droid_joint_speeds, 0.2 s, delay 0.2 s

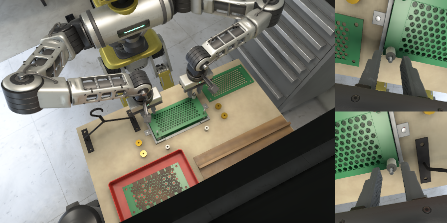R joints 117 25 -116 122 105 -67 88, 328 -67 77, 0 0 -100, -1 -100 0, 30. L joints 98 44 -97 128 94 -85 84, 328 129 77, 0 0 -100, 0 -100 0, 30. Torso joints 349. Base. Camera 705 -120 850, -41 14 -90, 43 90 -5

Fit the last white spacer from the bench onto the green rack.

[-0.13, -0.14, 0.05, -0.76, 0.12, -0.22, -0.57, 0.73, 0.01, -0.25, 0.03, -0.75, 0.03, -0.10, -0.50, 0.73, 0.006, 0.000, 0.000, 0.00]
